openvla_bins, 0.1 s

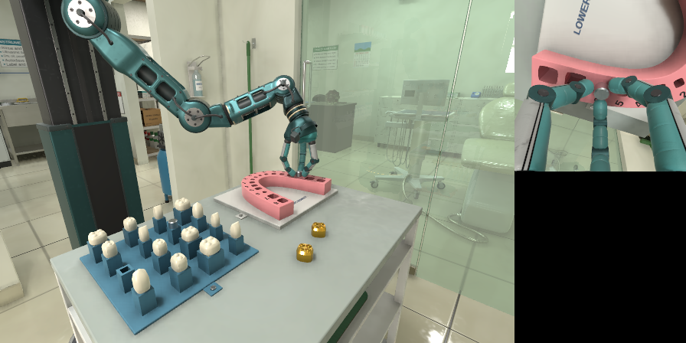R 127 -2 806, 2 95 32, -66 -23 71, 22, tips 0 -18 152, 18 10 152, -16 10 152. Base. Camera 321, -2 -95 -32

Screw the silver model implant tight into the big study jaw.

128 128 128 127 99 118 28 128 132 128 126 126 128 132 127 128 128 128 128
